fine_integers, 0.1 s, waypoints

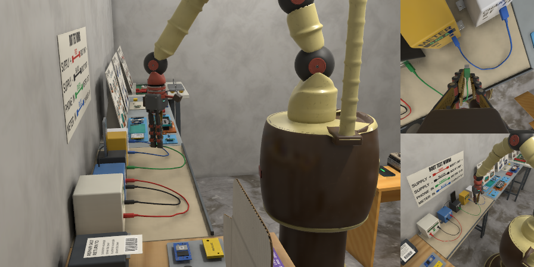R 563 -54 86, 0 0 -100, -30 -95 0, 15. Base. Camera 401 1433 538, 1 -96 -27, -100 -1 -1
56345,-5364,8588,31032,-4712,47,1476,0,0,0

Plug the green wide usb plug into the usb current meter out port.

59825,-1844,6588,31430,1920,215,0,18,89,1
